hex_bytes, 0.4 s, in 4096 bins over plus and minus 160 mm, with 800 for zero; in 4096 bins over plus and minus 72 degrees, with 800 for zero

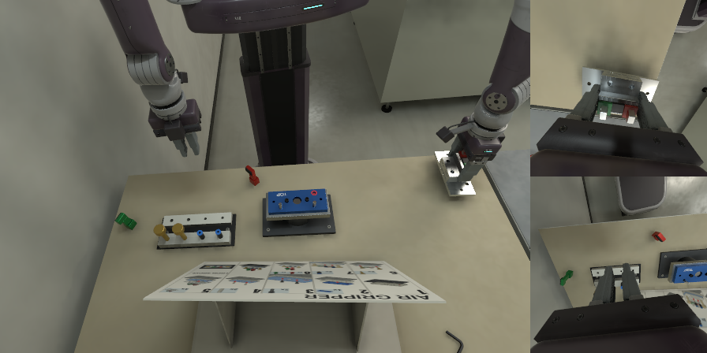R -230 529 472, 0 100 0, 99 0 10, 17. L 420 661 474, 0 100 -1, 3 1 100, 64. Base. Camera 719, -8 81 58, 99 10 0

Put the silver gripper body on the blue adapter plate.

8007F6802800800800D0BB9D6BA69E8017FA9BC6D3800800800
